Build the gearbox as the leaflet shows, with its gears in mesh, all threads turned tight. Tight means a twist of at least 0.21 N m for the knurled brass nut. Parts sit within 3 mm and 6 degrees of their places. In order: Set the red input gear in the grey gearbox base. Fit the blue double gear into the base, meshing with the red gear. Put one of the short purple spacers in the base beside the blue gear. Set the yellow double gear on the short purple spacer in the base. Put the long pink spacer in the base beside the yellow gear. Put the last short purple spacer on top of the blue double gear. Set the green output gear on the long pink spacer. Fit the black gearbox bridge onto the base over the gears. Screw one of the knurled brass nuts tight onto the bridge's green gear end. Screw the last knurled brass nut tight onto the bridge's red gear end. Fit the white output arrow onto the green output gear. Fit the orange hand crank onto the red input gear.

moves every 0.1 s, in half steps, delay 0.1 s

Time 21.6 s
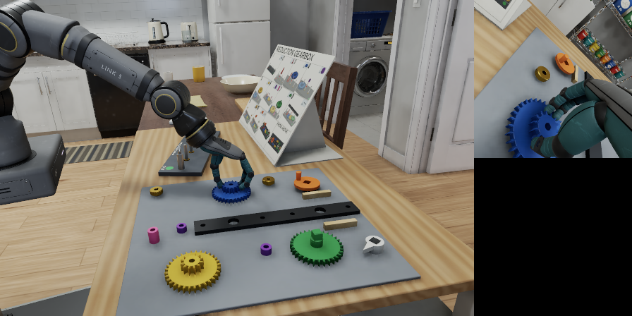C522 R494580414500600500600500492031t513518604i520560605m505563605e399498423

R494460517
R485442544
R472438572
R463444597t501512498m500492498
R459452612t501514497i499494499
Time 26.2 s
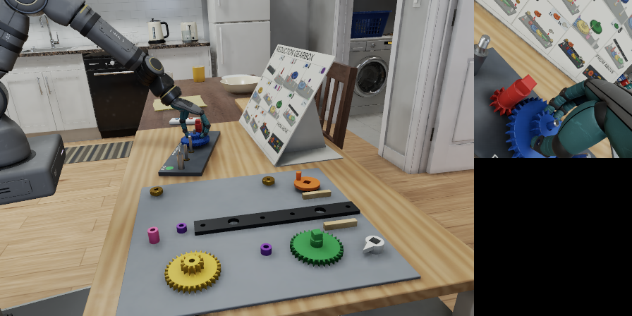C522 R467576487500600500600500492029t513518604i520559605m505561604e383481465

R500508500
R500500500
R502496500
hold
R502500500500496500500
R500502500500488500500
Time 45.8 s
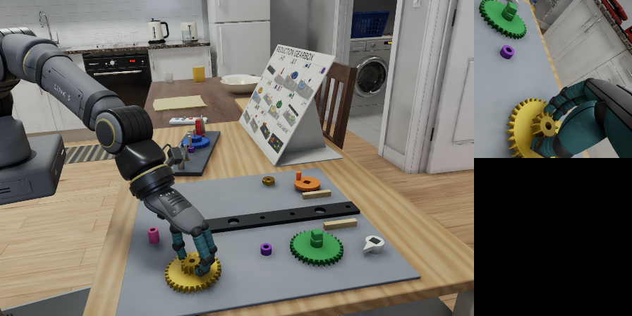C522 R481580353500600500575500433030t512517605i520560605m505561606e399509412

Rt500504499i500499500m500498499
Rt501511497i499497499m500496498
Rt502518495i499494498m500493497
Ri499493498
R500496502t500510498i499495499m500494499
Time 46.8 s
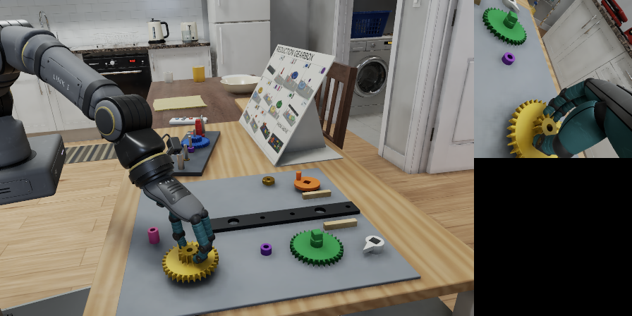C522 R480574358500600500576500435025t513521604i520558605m506558605e396500416

R483460629500484500500t501515496i499493498m499493497
R482468635502482502500t501516496i499492498m499492497
R482472637502482502500
R482476637502482502500
R483478639500482502500
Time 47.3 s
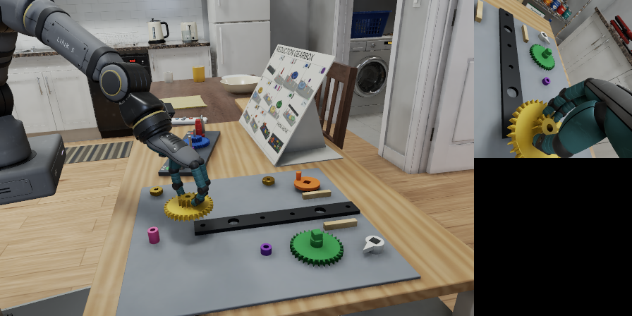C522 R477566385500600500583500444024t513521604i520557605m505558605e389485430

R483480639500482502500
R483482639500484500500
R485484639502484500500
R482486637502482502500
R484486637500482502500
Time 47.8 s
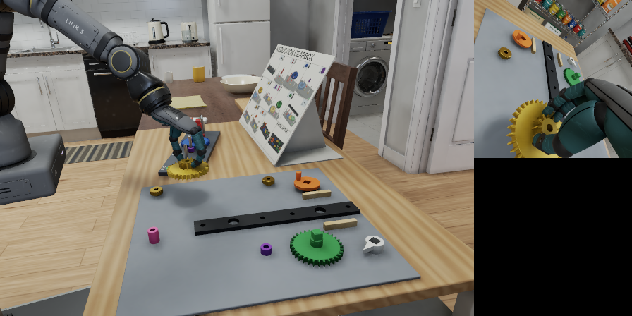C522 R473563415500600500589500455024t513521604i520557605m505558605e381477443

R483488639500482502500
R483490639500482500500
R483490639502482500500
R484492637500482500500e479492525
R484494637500484500500
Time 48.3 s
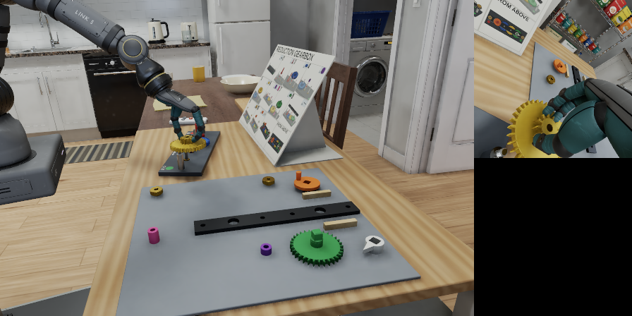C522 R469560444500600500594500467024t513521604i520557605m505558605e375474451

R484498631500484502500
R484500621502484500500
R488506598502488500500
R491510572500492500500
R495508541
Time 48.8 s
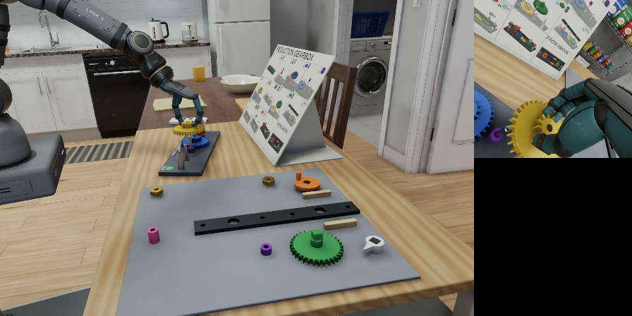C522 R466560470500600500597500478024t513521604i520557605m505558605e374474456

R498504518500496500500
hold
hold
hold
Rt500516496i499492498m500492498
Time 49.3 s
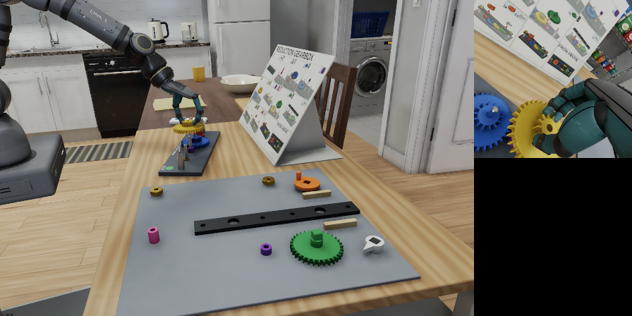C522 R465561473500600500598500480024t513521604i520557605m505558605e374474457

hold
R502500496
hold
hold
hold
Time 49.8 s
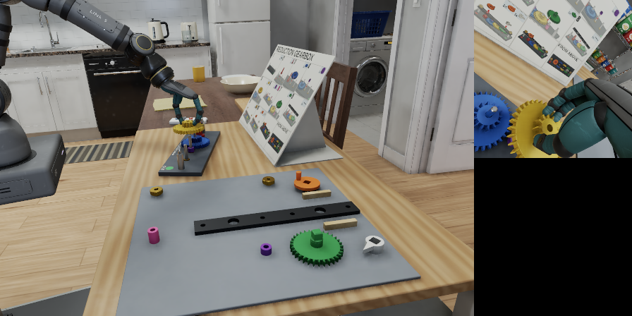C522 R465561473500600500598500480023t512521604i521557605m505558605e374474457

hold
R500500502
R502504504
R502516504
R502526502t502517495i498491498m500491497
R500524502
hold
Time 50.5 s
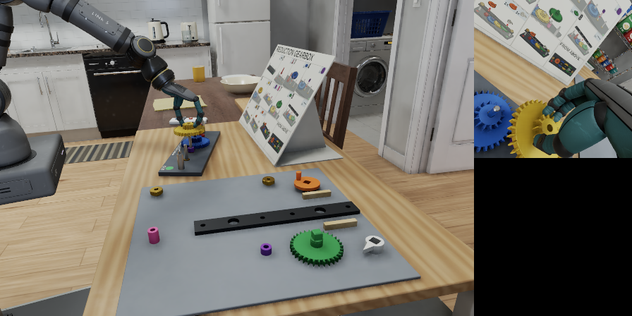C522 R466564473500600500598500480023t512521604i520557605m505558605e376475458

R500512500
R500512498
R500512498
hold
hold
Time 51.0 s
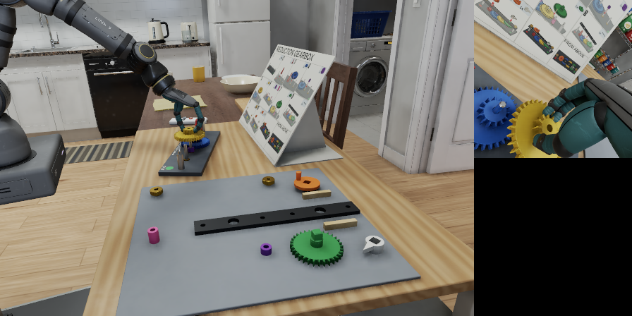C522 R466567474500600500598500480023t512521604i520557605m505558605e377476459

hold
R502518500
R502536500
R502544500
R500538498
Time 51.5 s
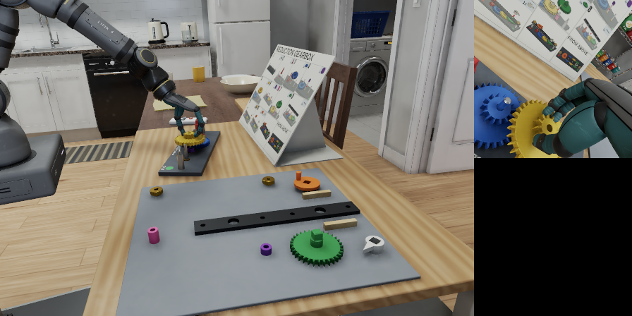C522 R466573474500600500598500480023t513521604i520557605m505557605e379477461

R500524498
hold
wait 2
Rt500513497i499493498m500494498
Rt500504499i500498499m500498499
Rt500499500i500501500m500501500
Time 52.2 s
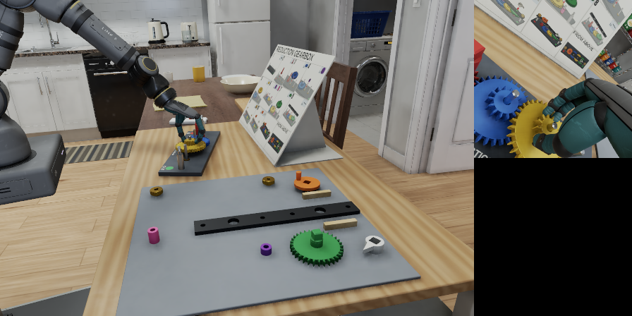C522 R466575474500600500598500480024t513521605i520557605m505558605e380478462

Rt500499500i500501500m500501500
Rt500499500i500502500m500502500
Rt500498500i500502500m500502500
Rt500495500i500506500m500506500
Rt500492500i500507500m500508500
R502498500m500506500
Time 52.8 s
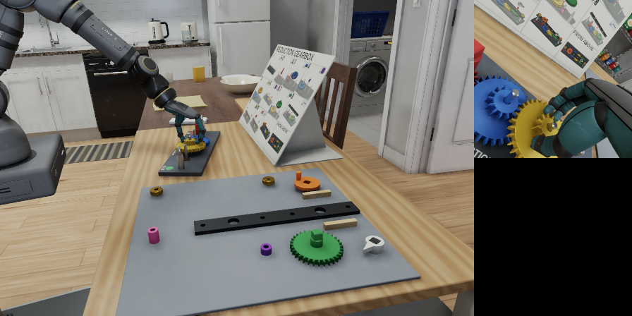C522 R466575474500600500598500480033t513516605i520562605m505563605e380478462

Rt500497500
hold
hold
R500496498
R500480496
R500460486
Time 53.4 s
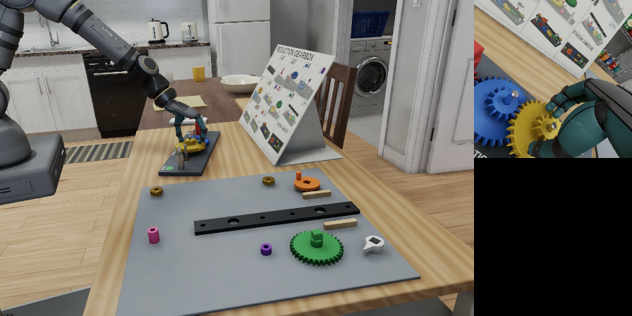C522 R466574473500600500598500480042t513512605i520567605m505567605e380478461

R498452452
R498454414
R494466382
R494476366
R493488358
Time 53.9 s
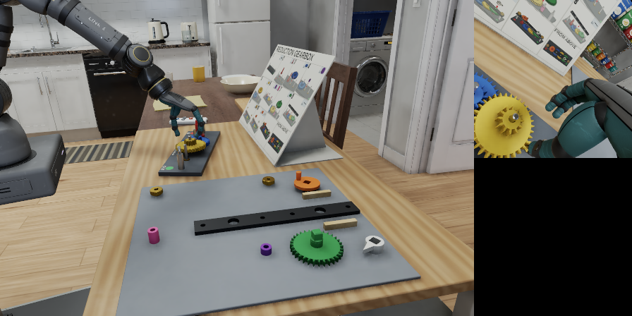C522 R465566459500600500598500480042t513512605i520567605m505567605e374474452

R495494356
R494500354
R494504354
R492506352
R492508352
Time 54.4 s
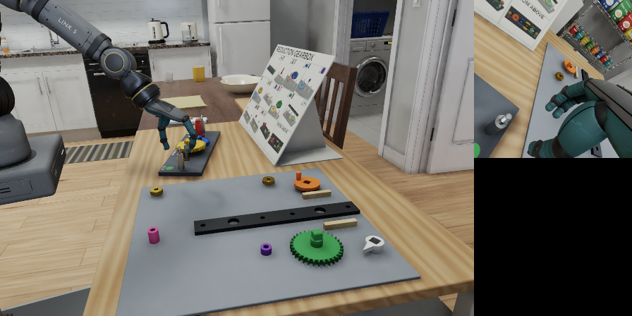C522 R464565429500600500598500480042t513512605i520567605m505567605e374474439

R492510352
R492512354
R492516354
R493518356
R493520362
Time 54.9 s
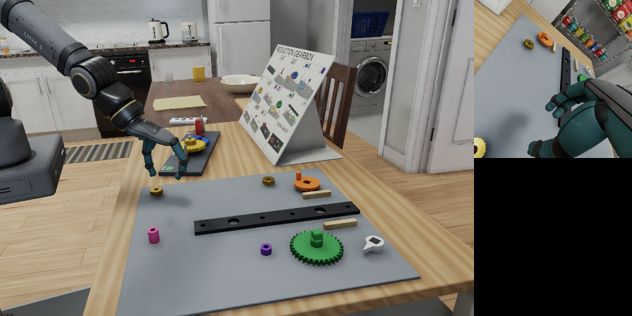C522 R462568398500600500598500480042t513512605i520567605m505567605e374480421

R493522372500502500500
R494524398
R495524426
R499516458498500500500
R500508482
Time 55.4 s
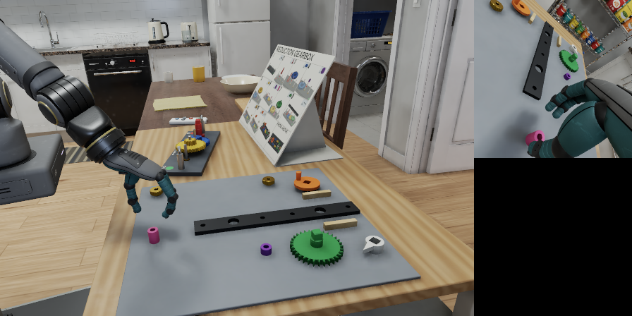C522 R461573375500600501598500479042t513512605i520567605m505567605e374488408

hold
R500500500
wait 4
R502498504
hold
hold
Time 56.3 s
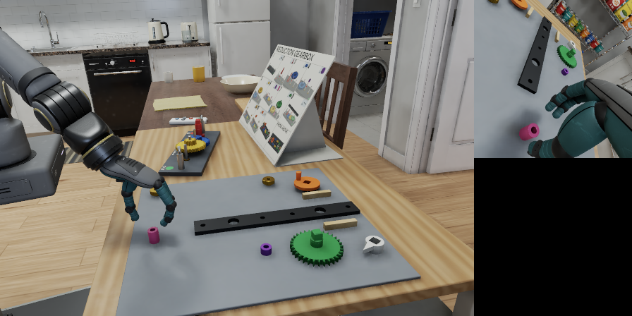C522 R461573374500600500598500479042t513512605i520567605m505567605e375488408

hold
R500520502t500504500i500497500m500497500
R500540502t500503500i500499500m500499500
R500546502t500508499i499496500m500496499
R500536502t500503500i500497500m500496500
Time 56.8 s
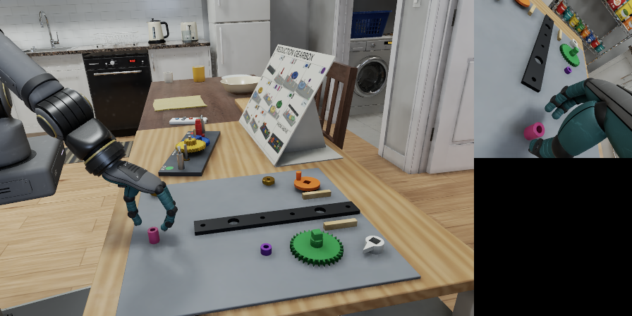C522 R461578374500600500598500479037t513515605i520565605m505565605e376490407

R500520502t500505499m500497499
Rt500499500m500499500
Rt500504500i500498500m500498500
Rt500498500i500499500m500499500
R502500500
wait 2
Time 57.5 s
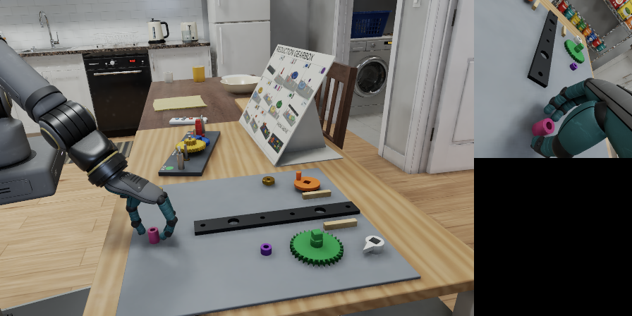C522 R461581374500600500598500479031t513517604i520561605m505561605e376491406

Rt500504500i500495500m500496500
hold
Ri500495500
Rt500503500i500495500m500496500
Rt500503500i500495500m500496500
Ri500495500m500496500
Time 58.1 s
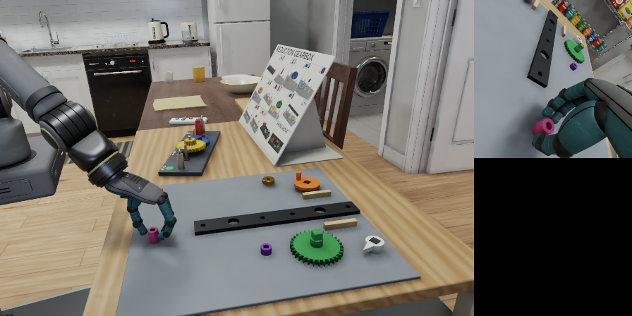C522 R461581374500600500598500479021t513521604i520555605m505556605e376491406

Rt499503500i500495500m500496500
Rt499503500i500495500m500496500
Rt500504500i500495500m500496500
Rt500504500i500494500m500496500
Rt501500500i500498500m500501500
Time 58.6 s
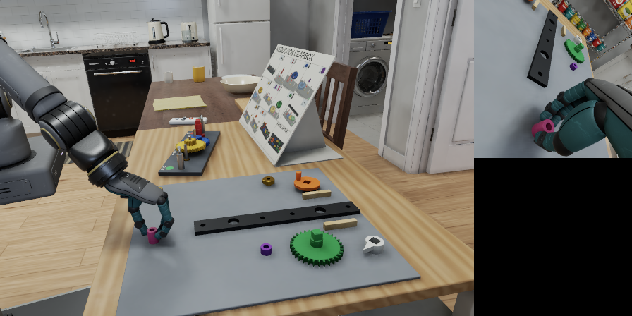C522 R461581374500600500598500479012t513525605i521548606m505551605e376491406

Rt501506498i499497498m500498499
Rt501513496i498495497m500495497
Rt501512497m500495498
R501488506
R499468512i499494498
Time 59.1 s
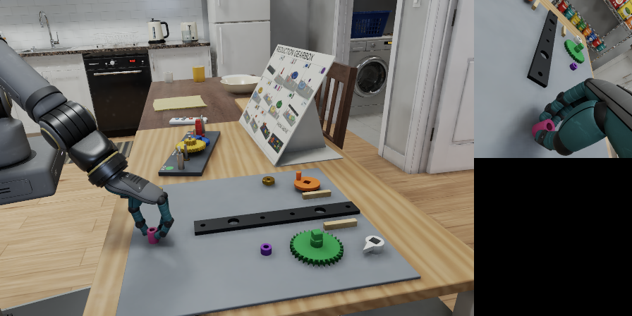C522 R461581374500600500598500479010t513526604i520547605m505550605e376491406

R502448536
R503440572
R505442604
R505450624
R506458632t501512496i498493498m499494498
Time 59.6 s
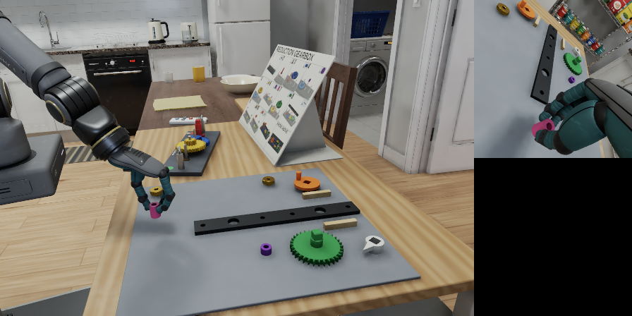C522 R462570386500600500598500479010t513526604i521547605m506550605e374481418

R506466634t501514495m499493497
R504472636t502515495i498492497
R505476638
R505478638m500493497
R507480638
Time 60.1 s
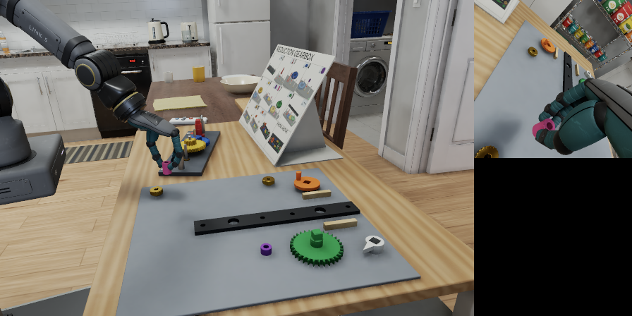C522 R463564415500600500598500479008t512527604i521547605m505550605e372474436

R507482638
R507486640
R507490638
R506496632
R504500612e507502525
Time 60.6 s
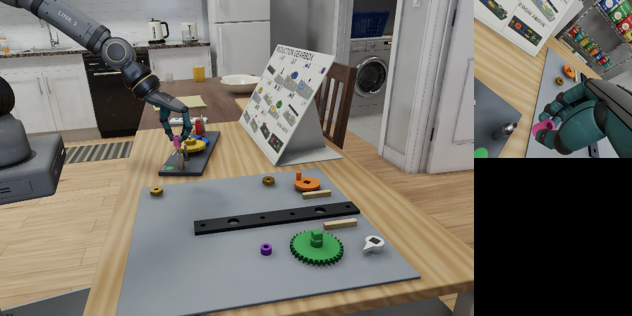C522 R464561444500600500598500479008t512527604i521547605m505550605e371473448

R502508586e510504517
R503510556
hold
R501502512
hold
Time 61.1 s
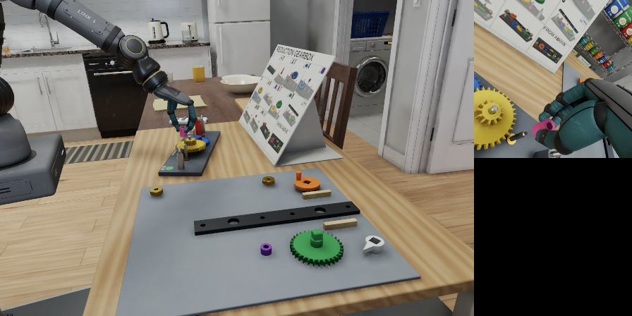C522 R464562459500600500598500479008t512527604i521547605m505550605e373473450

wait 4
R502500498
hold
hold
R500500498
hold
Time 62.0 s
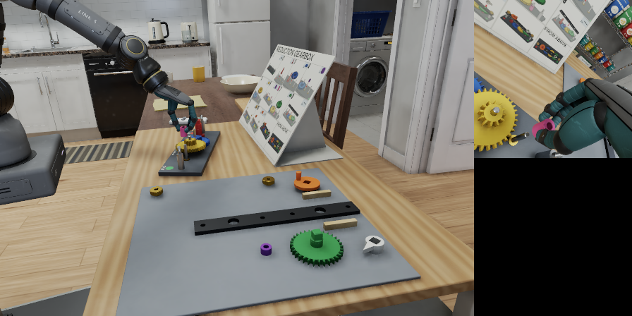C522 R464562459500600500598500479008t512527604i521547605m505550605e373473450

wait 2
R502520502
R502538502
R502538502
hold
R500514500
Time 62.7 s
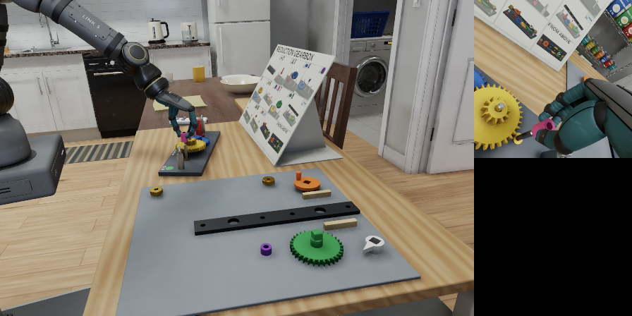C522 R464567460500600500598500479008t512527604i521547605m505550605e375474451

R500514500
R500512500
Ri497491496
hold
hold
